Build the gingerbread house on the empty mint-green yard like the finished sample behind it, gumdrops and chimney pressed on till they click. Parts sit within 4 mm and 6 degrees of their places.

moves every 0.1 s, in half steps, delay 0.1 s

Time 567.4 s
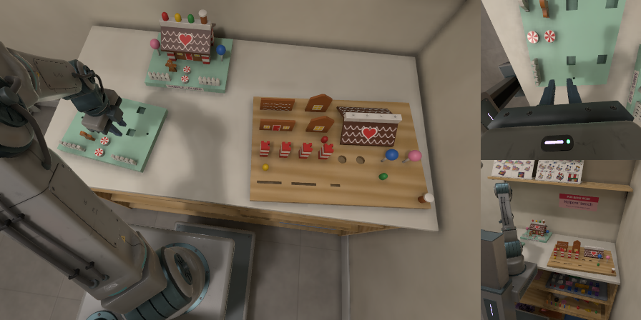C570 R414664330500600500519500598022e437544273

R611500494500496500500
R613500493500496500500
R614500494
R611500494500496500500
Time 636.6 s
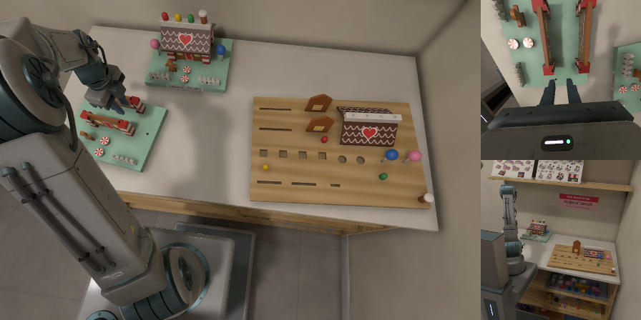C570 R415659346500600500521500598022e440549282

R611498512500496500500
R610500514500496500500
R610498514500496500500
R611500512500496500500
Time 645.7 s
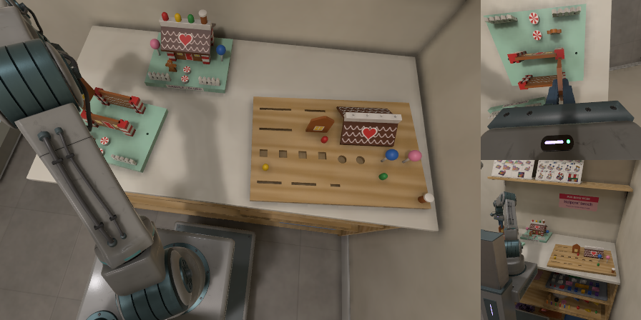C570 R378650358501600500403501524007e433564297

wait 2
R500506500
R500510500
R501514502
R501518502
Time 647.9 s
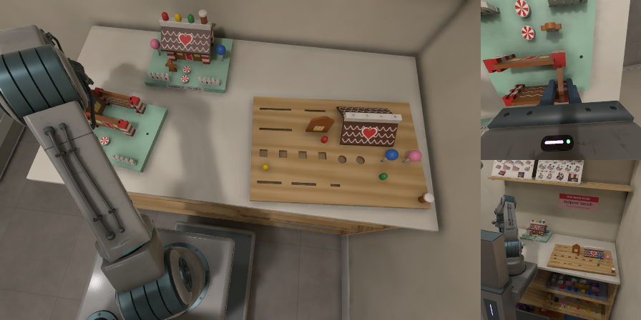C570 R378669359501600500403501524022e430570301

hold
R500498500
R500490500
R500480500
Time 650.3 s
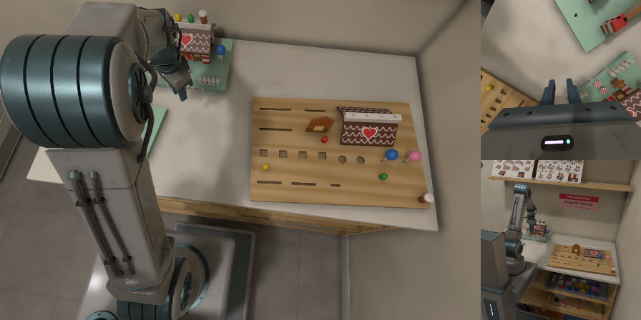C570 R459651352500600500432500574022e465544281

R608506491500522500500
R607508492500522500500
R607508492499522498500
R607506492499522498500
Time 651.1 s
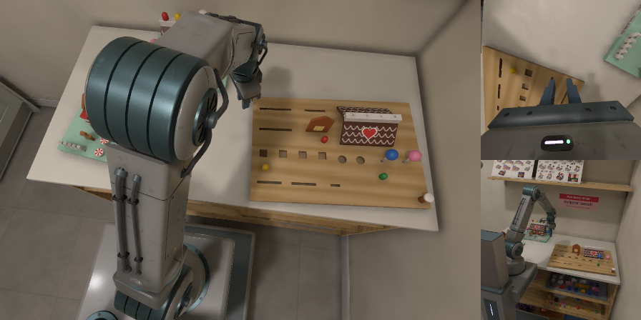C570 R505654349500600500460500592022e482546280

R607506492500522500500
R608506491500522500500
R607506492500522500500
R607506492499522498500
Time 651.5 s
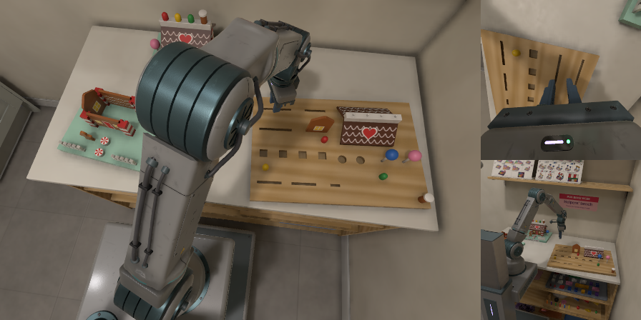C570 R528656347499600500476500597022e490551282

R607506492500522497500
R606508491502522499500
R601508492500522500500
R594510493500520500500
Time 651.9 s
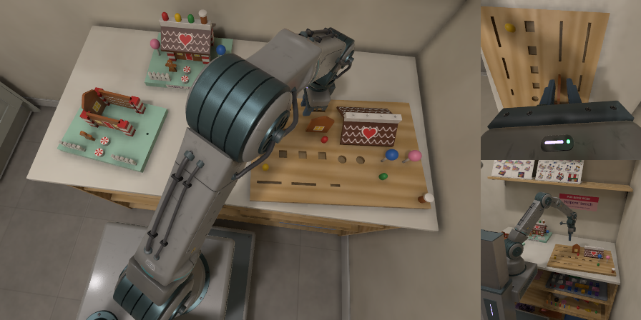C570 R550657346500600500492500600022e501557285

R574512497500516500500
R551514495502510499500
R526516496
R507514499500502500500
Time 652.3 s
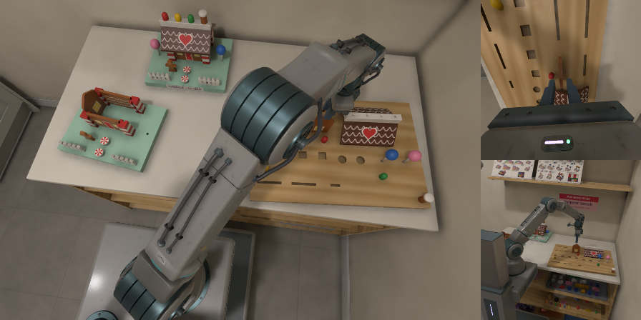C570 R565660345500600500502500600022e510565287

R498508501
R498504501
R500502500
hold
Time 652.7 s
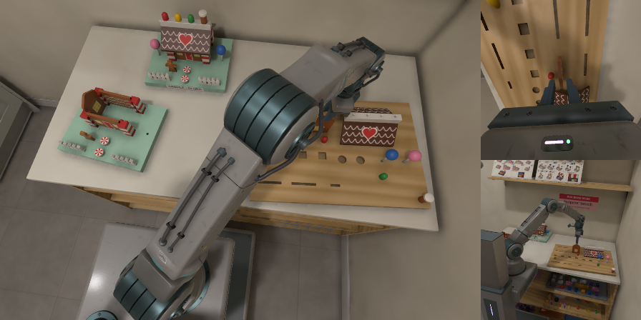C570 R565661345499600500503500600022e511566287

hold
hold
R500514500
R500528500
R500540500
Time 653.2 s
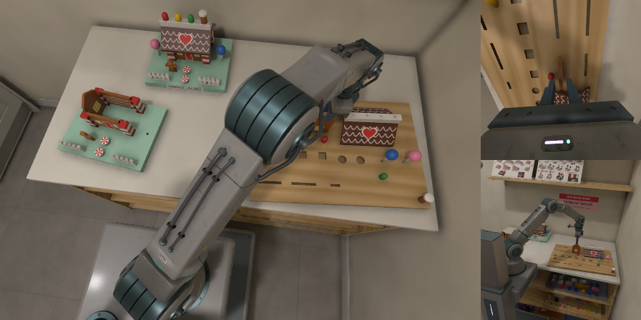C570 R565663345499600500503500600022e511567288

R500542500
R500538500e502516511
R500528500
R500516500
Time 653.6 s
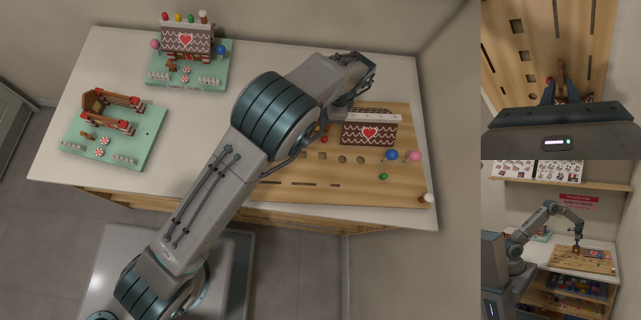C570 R565672345499600500503500600022e513570290

hold
R500502500
R500500500500500500478
hold
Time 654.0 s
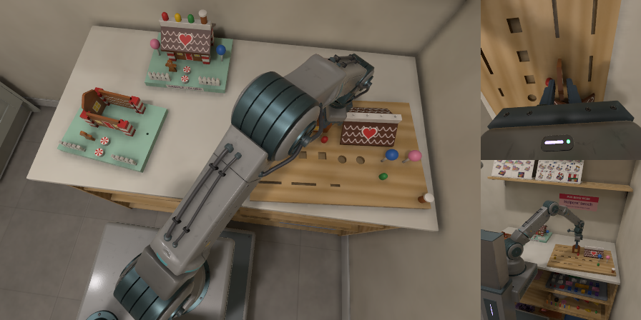C570 R565673345499600500503500600022e513571291

hold
hold
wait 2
R498492501
R498482501
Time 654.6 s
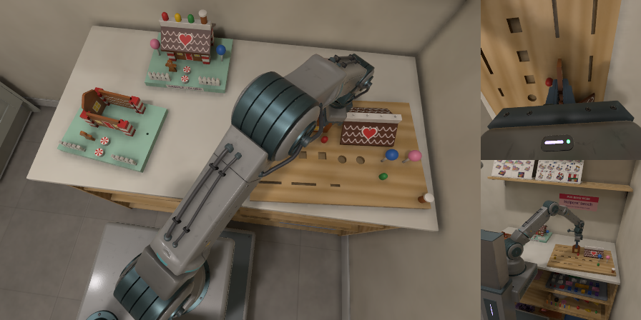C570 R565673345499600500503500600007e513571291

R500470500
R494460500500498500500
R466460500500492500500
R435468501500484500500
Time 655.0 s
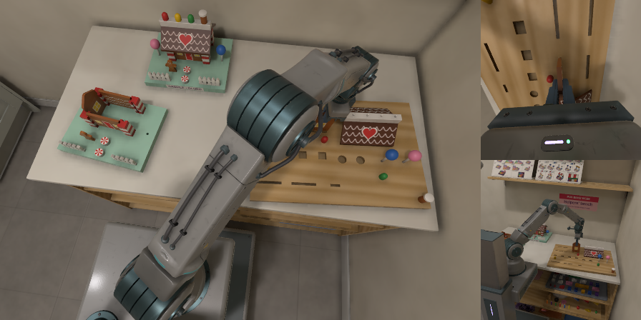C570 R564666345499600500502500600007e511568289

R409474505500478500500
R396480505500474500500
R389484503500472500500
R388486504500472500500
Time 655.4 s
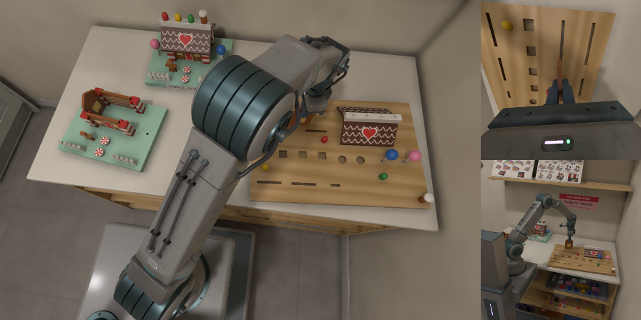C570 R544662345500600500485500599007e502559286

R388486504498472501500
R389486503498472501500e446470489
R389488503500472500500
R388488504500474500500
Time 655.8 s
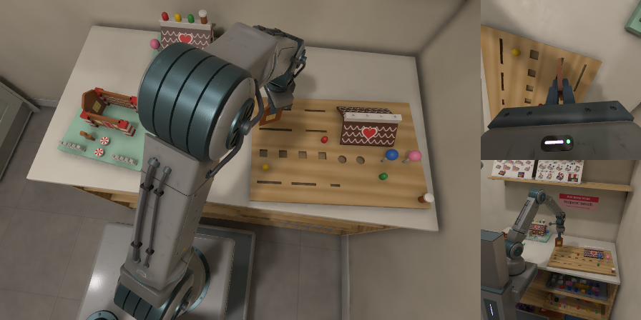C570 R520659346500600500464500593007e491551282

R390488505498474501500
R390486505498472501500
R390488505500472500500
R388488504500472500500
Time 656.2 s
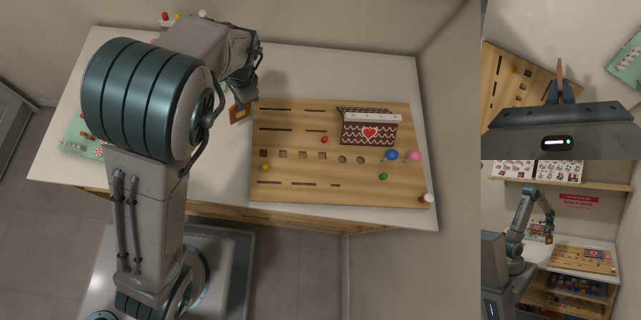C570 R497656347500600499446501584007e481546280

R388488504501472502500
R390488505501472502500
R390486505500474500500
R388486504500474500500
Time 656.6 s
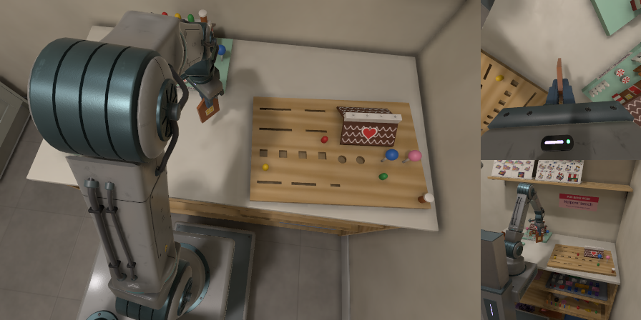C570 R473654348500600500430500571007e473544278

R388488504500472500500
R389488503498472501500
R390488505498472501500
R390488505500472500500e461506510
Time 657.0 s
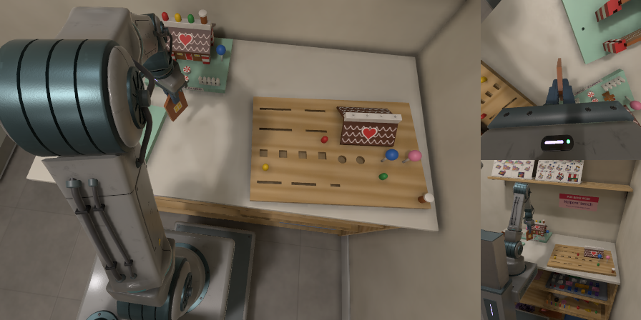C570 R449651349501600500417501555007e466543278

R389488503500472500500e458508512
R388490504501472502500
R393492505501474502500
R402494505501476502500
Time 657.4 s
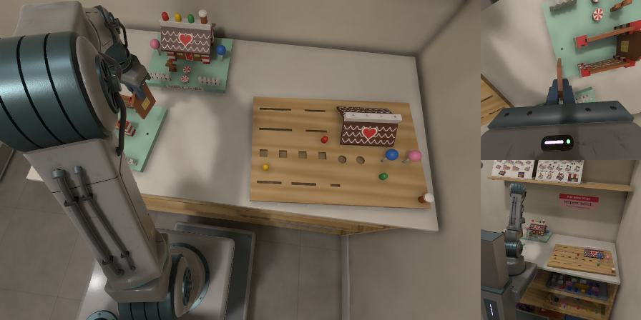C570 R425649350501600500407501537007e457545281

R420498503500480500500
R443504501500486500500
R472510501
R490510501
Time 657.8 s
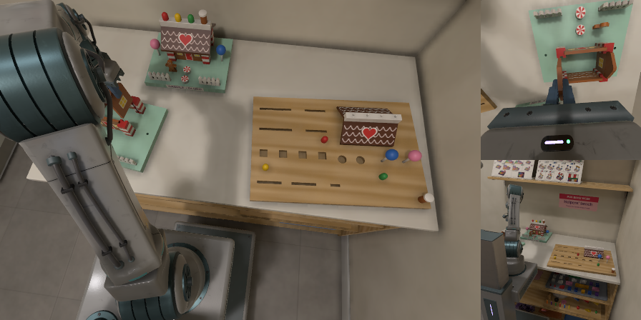C570 R410649351501600500403501524007e451549285

R500508500
hold
hold
R502500499500498500500
hold
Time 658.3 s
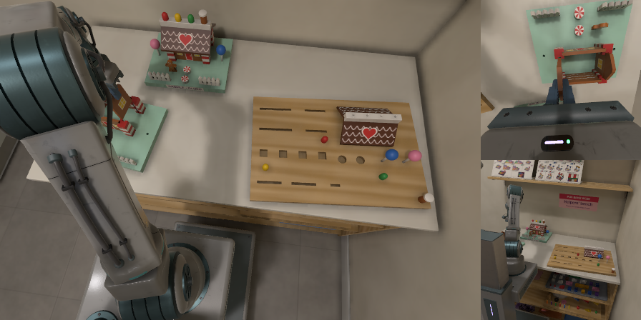C570 R410650351500600500403500524007e450549286

R500500500500500500500
hold
hold
R501504502
R501510502
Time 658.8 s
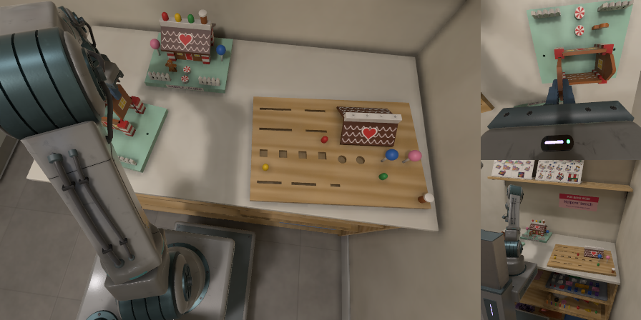C570 R410650351500600500403500524007e450549286

R501514502
R500518500
R502528499
R500540500
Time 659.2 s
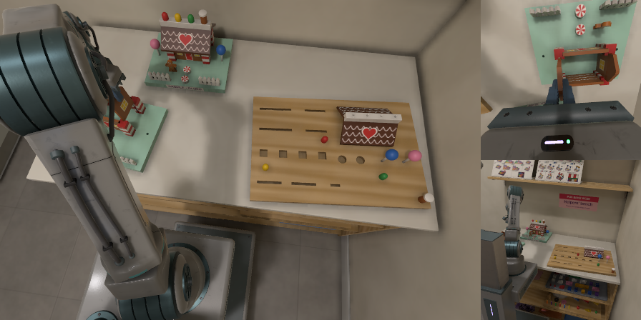C570 R410654351500600500403500524007e450550288

R500546500
R500550500
R502546499
R500540500
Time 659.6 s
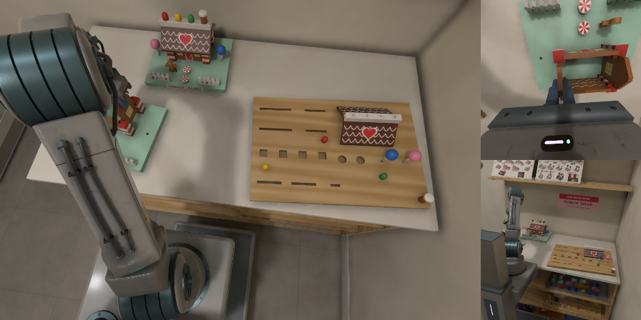C570 R410664351500600500403500524007e449554292

R500526500
R500514500
R500504500
hold
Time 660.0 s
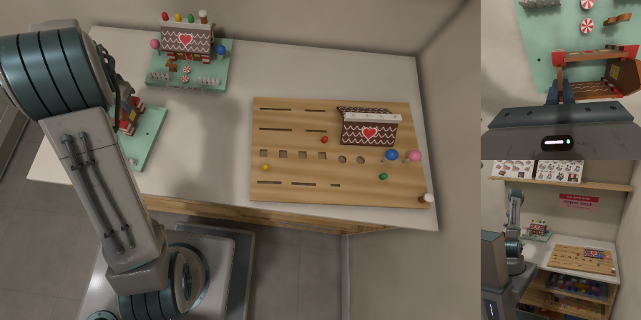C570 R410669351500600500403500524007e448556294

hold
R500502500500500500515
hold
hold
hold
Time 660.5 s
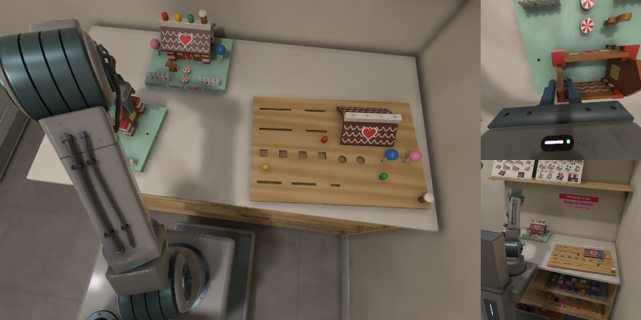C570 R410669351500600500403501524022e448557295

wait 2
R500490500
R500480500
R500466500
R502454499
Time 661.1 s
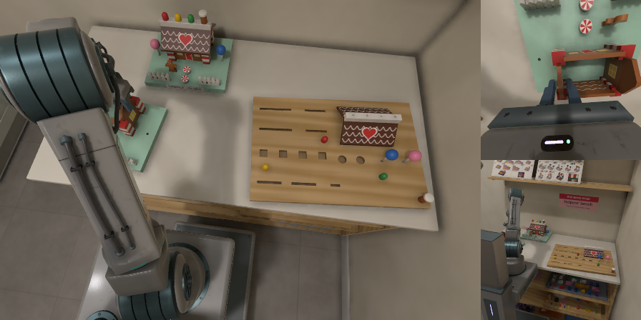C570 R410666351500600500403500524022e448556294

R509438498500502500500
R521426497500504500500
R552432492502510499500e522460452
R583448489504514499500
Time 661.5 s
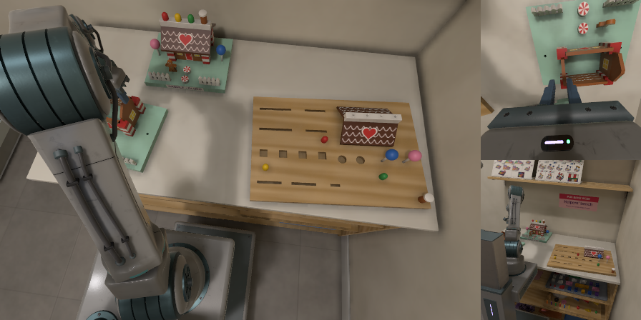C570 R413653350500600500403500526022e451550288

R602474486504518499500
R610496484503520497500
R612508486503520497500
R612508486504520499500
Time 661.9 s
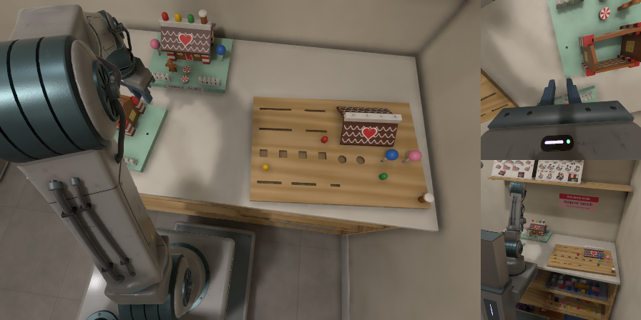C570 R435649347502600503408501539022e459543278

R613508484506520498500
R612508483505520496500
R610508484505520496500
R612508486503518497526
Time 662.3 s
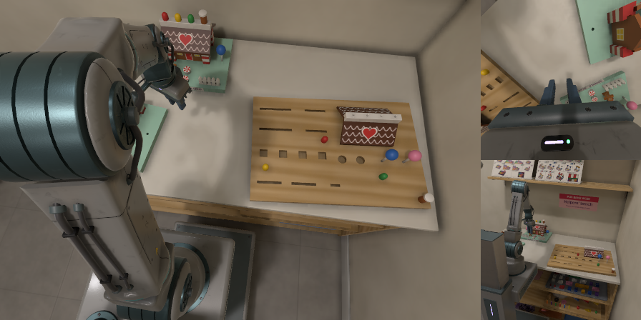C570 R458650344504600507415500552022e465540272

R613508484503518497500
R612508483505520496500
R612508483505520496500
R613508484503520495500
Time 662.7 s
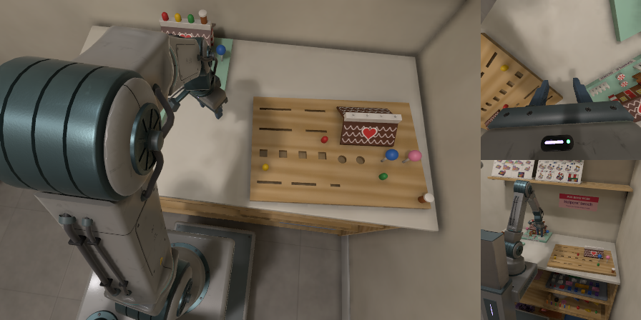C570 R482652340507599509423500564048e472539268

R613508484503520495500
R613508484503520495500e524506503
R612508483503520497500e526508506
R610508484505520496500
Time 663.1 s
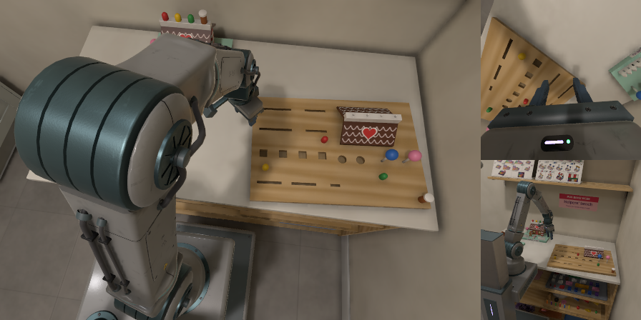C570 R507654337511599510434500575048e478539268

R613508484503520495500
R612508483503520495500
R612508483503520495500
R612508483502518496500
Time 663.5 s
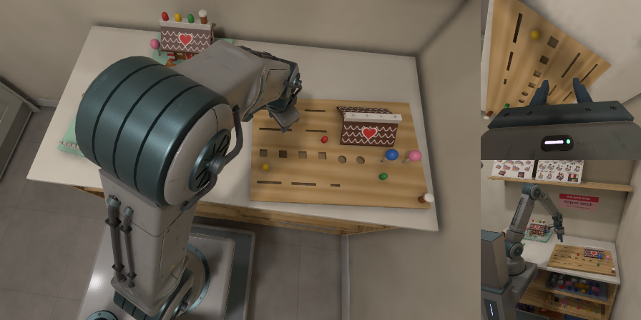C570 R530656333516598510445500584048e485542270

R613506484502518496500
R613508484503520495500
R612508483503520495500
R611508481502520493500
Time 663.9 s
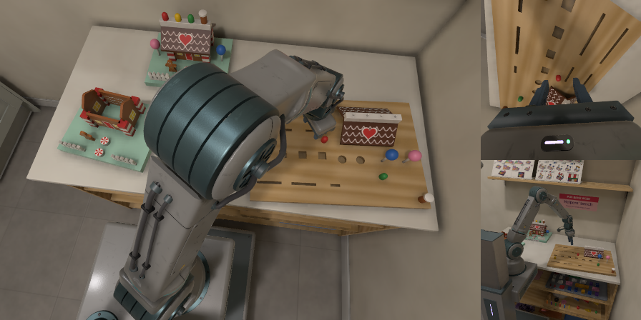C570 R554657330520598509458500591048e495547272

R613508481502520493500
R612508483503520495500e547536518
R612508483502520496500
R612508483500520494500
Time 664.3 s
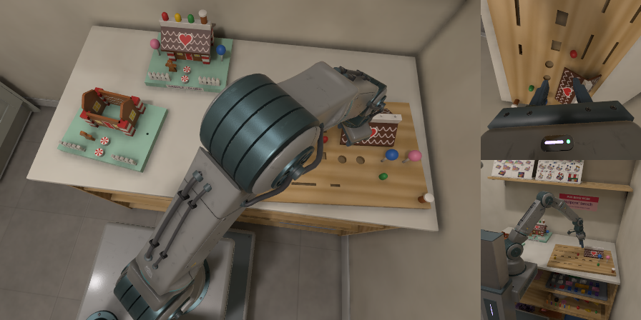C570 R579659326525597507472500596048e506554275

R612508480500520494500
R611508481502518493500
R612508483502518493500
R612508483500520494500
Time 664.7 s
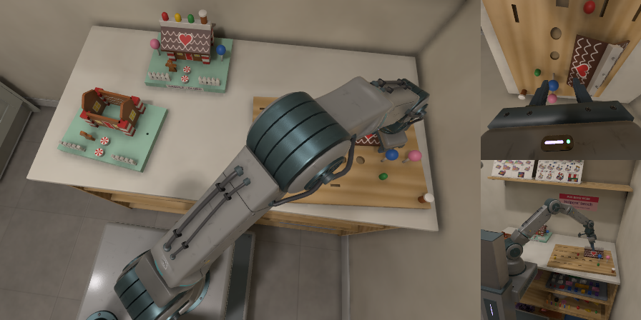C570 R603661322529596504486500599048e518564278

R608508484500520494500
R598510485500518494500
R577512489500512494500
R556514491502508496500
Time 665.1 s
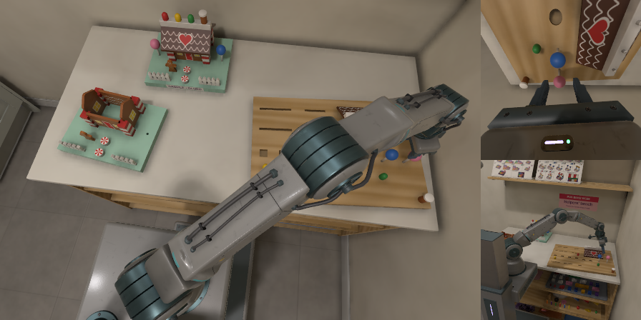C570 R625663319533595500500500600048e531580279

R533514495500504497500
R514512498
R503508500
R500502500
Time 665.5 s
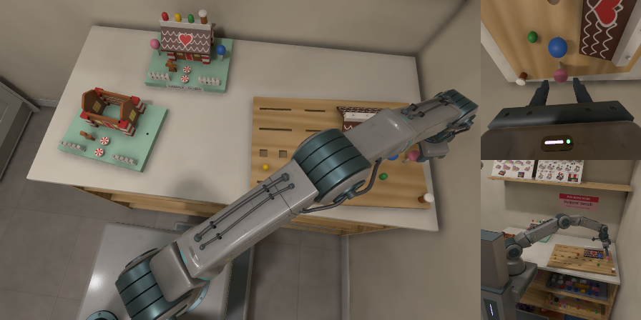C570 R631666318534594499503500600048e536589279

hold
hold
R504514499
R509528498
R513540497
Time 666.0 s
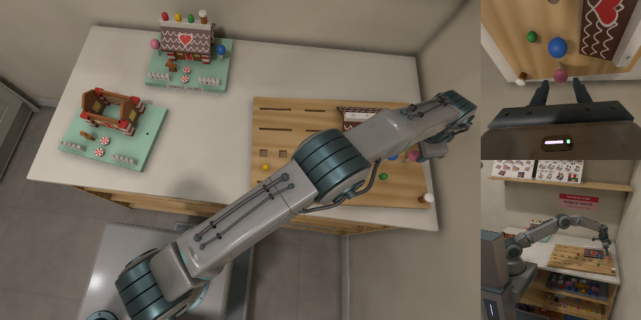C570 R631667318534594499502500600048e536590279

R516540500
R513536500
R510530499
R506516500
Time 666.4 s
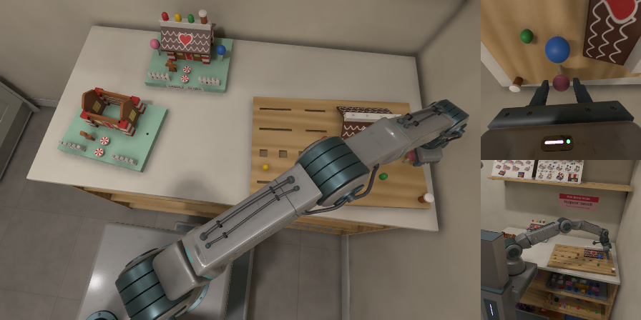C570 R634675318534594499502501600048e539597279

R503508500
hold
hold
R498498501500502500460
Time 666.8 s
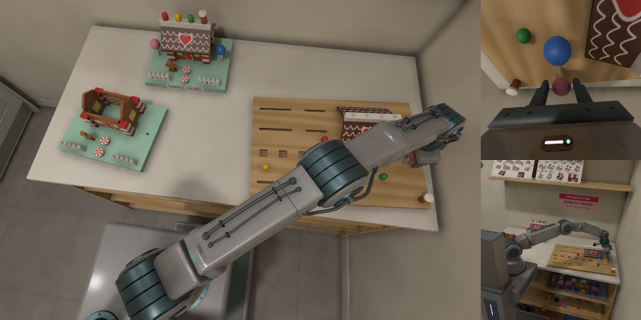C570 R635677317534594499502500600048e540600279

R498498501500502500460
R500500500500500500460
hold
hold
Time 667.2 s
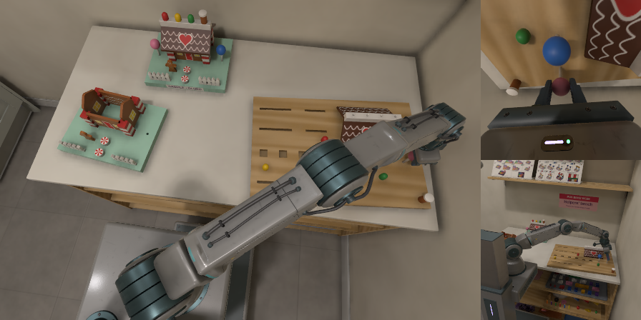C570 R635677318534594499503500600034e540600279

hold
R500492500
R500482500
R500468500
R499458498
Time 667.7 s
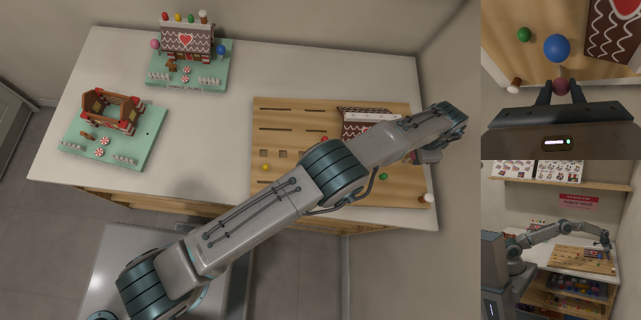C570 R635675318534594499503500600034e540599279

R497440500
R493422501
R471412504e467436502
R447414506
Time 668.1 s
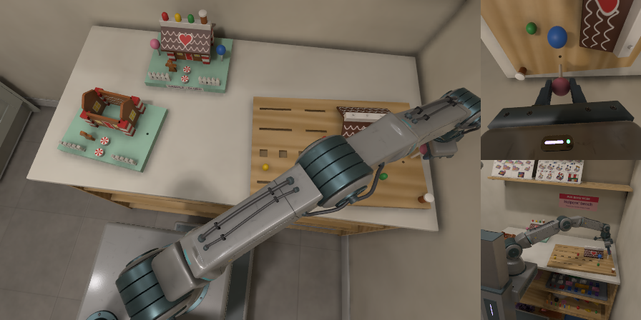C570 R634661317534594499503500600034e538593278

R420438511
R400466512
R391486512
R390492513
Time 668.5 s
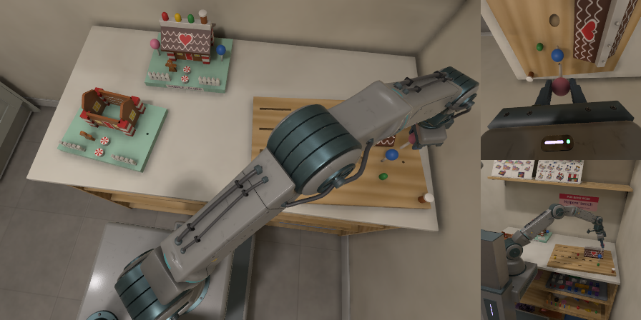C570 R616650320534594499503500600034e525572279

R388496514
R388496514498498501500
R388494514
R390494516
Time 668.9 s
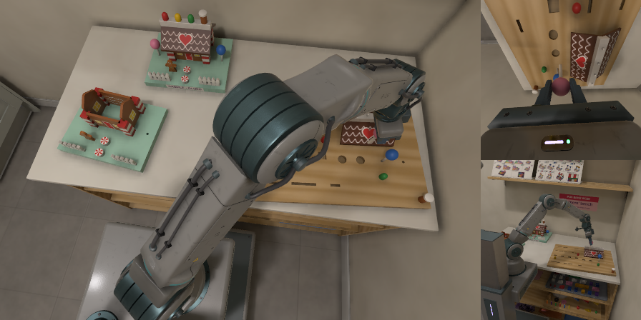C570 R592649323534594499502500600034e509558279

R390496516e428460499
R388496514e428464496
R388496514e431468491
R390496513e437472488
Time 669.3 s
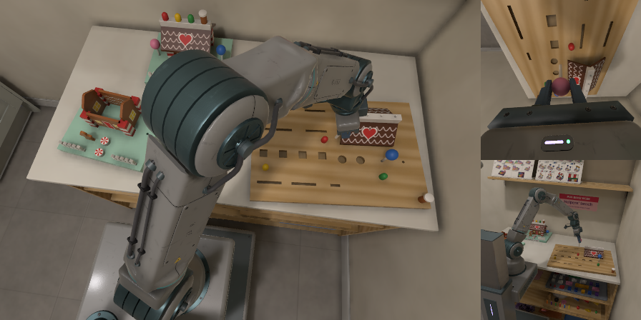C570 R568648326534594499502500600034e493549278

R390496516e440474486
R390494516e442476484
R390494516
R390494516
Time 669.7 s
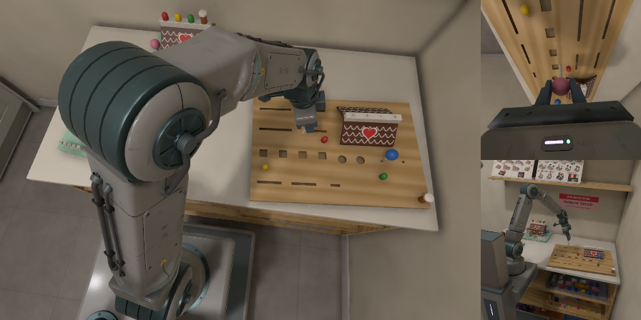C570 R544647329534594499502500600034e480543275

R390496513498498501500
R388496514
R390496516
R388496514
